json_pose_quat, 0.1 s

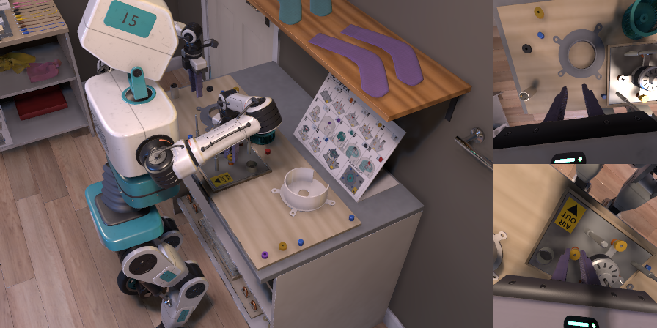R 370 6 862, 0 0 -100, -43 90 0, 24. L 380 330 945, 0 0 -100, 6 -100 0, 37. Base. Camera -227 -1247 2142, 34 64 -69, 89 -46 0
{"right": {"position": [0.370, 0.006, 0.862], "rotation": [0.002, -0.220, 0.976, 0.001], "gripper": 0.024}, "left": {"position": [0.380, 0.330, 0.945], "rotation": [0.000, 1.000, 0.028, 0.002], "gripper": 0.037}, "base": [0.000, 0.000, 0.000]}

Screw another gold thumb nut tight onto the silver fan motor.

{"right": {"position": [0.370, 0.005, 0.862], "rotation": [0.002, 0.010, 1.000, 0.000], "gripper": 0.000}, "left": {"position": [0.380, 0.330, 0.946]}}
